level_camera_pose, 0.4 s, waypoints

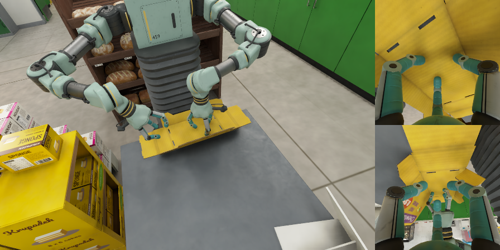R -172 544 499, 47 87 17, 21 -29 93, 45, tips 0 -31 147, 26 15 147, -27 15 147. L 4 625 567, 0 100 -1, 31 -1 -95, 58, tips 0 42 145, 30 -18 144, -29 -17 144. Base. Camera 640, -8 73 68, 99 10 0
R457636375547587517521471593045t500500500i500500500m500500500 L501656392500600499531499405058t500500500i500500500m500500500 B500500500

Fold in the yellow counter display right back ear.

R461646356547587516521471594045t500499500 L501659393500600500530500405074t500503501i508496503m491495503
